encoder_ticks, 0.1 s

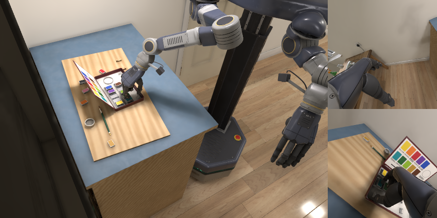R joints -36 102 115 112 -56 -44 -70, 463 -315 44, -5 2 -100, 90 -44 -5, 21, tips 15 21 124, 15 71 125, 6 43 74, -10 41 64, -22 39 58. L joints 51 80 -50 95 60 -98 28, 536 282 247, 0 0 -100, -100 0 0, 96, tips 15 12 123, 21 -106 124, 4 -106 125, -13 -107 122, -28 -104 102. Torso joints 525. Base. Camera 1093 145 877, -58 -28 -76, -51 86 8
1642,3212,3359,3327,1410,1549,1253,21,15,21,124,15,71,125,6,43,74,-10,41,64,-22,39,58,2633,2958,1476,3131,2729,930,2364,96,15,12,123,21,-106,124,4,-106,125,-13,-107,122,-28,-104,102,525,0,0,2048

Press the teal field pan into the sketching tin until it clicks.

1650,3189,3376,3315,1426,1549,1248,23,15,21,124,15,72,125,6,43,74,-10,41,66,-22,39,60,2629,2960,1474,3126,2728,931,2365,96,15,12,123,21,-106,124,4,-106,125,-13,-107,122,-28,-104,102,524,0,0,2048
